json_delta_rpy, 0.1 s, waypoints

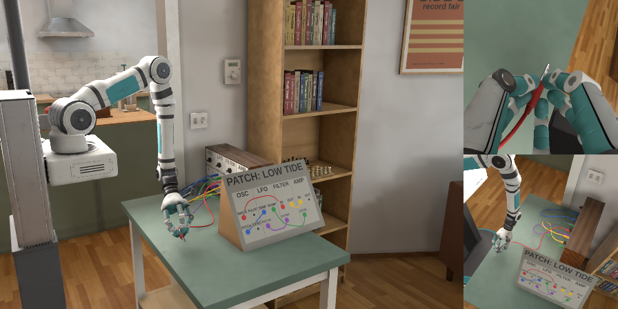R 380 -80 78, -9 -72 -68, -95 28 -17, 19, tips 0 -16 147, 15 -5 147, 9 13 147, -11 17 148, -18 -6 148. Base. Camera -113 -1311 735, 48 83 -27, 86 -50 -1

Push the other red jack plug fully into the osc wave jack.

{"arm": {"position": {"x": 29.7, "y": 84.8, "z": 28.2}, "rotation": {"roll": 1.3, "pitch": 0.9, "yaw": 16.8}, "grip": 0.03, "thumb": {"thumb_x": 0.0, "thumb_y": -0.1, "thumb_z": 0.1}, "index": {"index_x": -0.1, "index_y": 0.0, "index_z": 0.0}, "middle": {"middle_x": 0.5, "middle_y": -0.6, "middle_z": -0.1}, "ring": {"ring_x": 0.3, "ring_y": -15.8, "ring_z": -5.4}, "little": {"little_x": 8.6, "little_y": 11.5, "little_z": -5.5}}, "base": {"forward": -0.2, "left": -0.1, "turn_left": 0.0}}
